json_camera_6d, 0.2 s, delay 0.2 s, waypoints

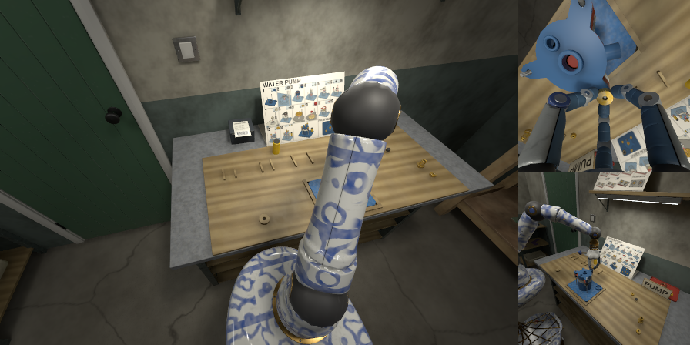R 318 -63 752, -3 67 75, -53 -64 55, 19, tips 0 -17 146, 18 10 146, -13 8 146. Base. Camera 705, 0 -64 -77
{"arm": {"position": [0.318, -0.063, 0.752], "rotation": [-0.849, 0.377, -0.370, -0.528, -0.644, 0.554], "gripper": 0.019, "thumb": [0.000, -0.017, 0.146], "index": [0.018, 0.010, 0.146], "middle": [-0.013, 0.008, 0.146]}, "base": [0.000, 0.000, 0.000]}

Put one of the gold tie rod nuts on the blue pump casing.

{"arm": {"position": [0.316, -0.059, 0.752], "rotation": [-0.936, -0.300, 0.186, 0.349, -0.713, 0.608], "gripper": 0.005, "thumb": [0.001, -0.003, 0.140], "index": [0.001, -0.002, 0.137], "middle": [0.000, 0.000, 0.140]}, "base": [0.000, -0.001, 0.001]}
